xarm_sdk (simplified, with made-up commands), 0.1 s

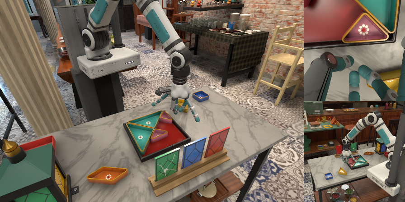R 564 143 67, -1 -1 -100, -33 94 -1, 14, tips 0 -15 147, 111 -36 131, 8 12 147, -9 12 147, -111 -36 130. Camera 1005 -320 540, -68 49 -55, 60 80 -4
arm.set_servo_cartesian([564.4, 143.1, 67.3, -179.5, -0.8, -160.4])
arm.set_gripper_position(75)
arm.move_thumb(0.0, -14.7, 146.7)
arm.move_index(111.4, -36.0, 130.6)
arm.move_middle(8.4, 12.0, 146.7)
arm.move_ring(-9.3, 12.5, 146.7)
arm.move_little(-111.4, -36.3, 130.0)

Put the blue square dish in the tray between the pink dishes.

arm.set_servo_cartesian([554.7, 200.4, 67.2, -178.9, -0.8, -165.9])
arm.move_thumb(0.0, -14.9, 146.7)
arm.move_index(113.6, -36.4, 128.1)
arm.move_middle(8.5, 12.3, 146.8)
arm.move_ring(-9.3, 12.7, 146.7)
arm.move_little(-111.6, -36.5, 129.7)
